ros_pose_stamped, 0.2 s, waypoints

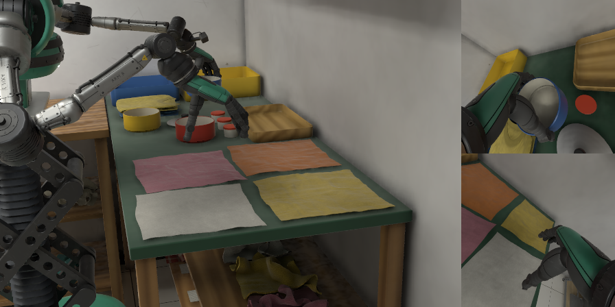R 441 -362 170, 0 0 -100, 100 0 0, 96, tips 15 -12 123, 21 106 124, 4 106 125, -13 107 122, -28 104 102. L 554 429 117, 0 -1 -100, -79 -61 1, 96, tips 15 19 119, 21 -114 120, 4 -111 124, -13 -107 121, -28 -103 103. Base. Camera 227 -1599 533, 19 93 -31, 98 -21 -4
right_pose: {position: {x: 0.4414, y: -0.3622, z: 0.1698}, orientation: {x: 0.707, y: 0.707, z: 0.000, w: 0.000}}
right_gripper: {position: 0.0960}
right_thumb: {thumb_x: 0.0149, thumb_y: -0.0120, thumb_z: 0.1231}
right_index: {index_x: 0.0211, index_y: 0.1056, index_z: 0.1242}
right_middle: {middle_x: 0.0039, middle_y: 0.1063, middle_z: 0.1253}
right_ring: {ring_x: -0.0126, ring_y: 0.1067, ring_z: 0.1216}
right_little: {little_x: -0.0282, little_y: 0.1044, little_z: 0.1022}
left_pose: {position: {x: 0.5541, y: 0.4289, z: 0.1168}, orientation: {x: 0.898, y: -0.441, z: 0.004, w: 0.006}}
left_gripper: {position: 0.0960}
left_thumb: {thumb_x: 0.0145, thumb_y: 0.0191, thumb_z: 0.1189}
left_index: {index_x: 0.0211, index_y: -0.1143, index_z: 0.1198}
left_middle: {middle_x: 0.0039, middle_y: -0.1106, middle_z: 0.1236}
left_ring: {ring_x: -0.0126, ring_y: -0.1074, ring_z: 0.1215}
left_little: {little_x: -0.0284, little_y: -0.1033, little_z: 0.1028}
base: {forward: 0.0000, left: 0.0000, turn_left: 0.000}

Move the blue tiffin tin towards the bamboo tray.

right_pose: {position: {x: 0.4413, y: -0.3625, z: 0.1697}, orientation: {x: 0.707, y: 0.707, z: 0.000, w: 0.000}}
left_pose: {position: {x: 0.5766, y: 0.4618, z: 0.1135}, orientation: {x: 0.903, y: -0.429, z: 0.007, w: 0.003}}
left_thumb: {thumb_x: 0.0115, thumb_y: 0.0112, thumb_z: 0.1209}
left_index: {index_x: 0.0194, index_y: -0.1037, index_z: 0.1239}
left_middle: {middle_x: 0.0049, middle_y: -0.1036, middle_z: 0.1250}
left_ring: {ring_x: -0.0112, ring_y: -0.1006, ring_z: 0.1233}
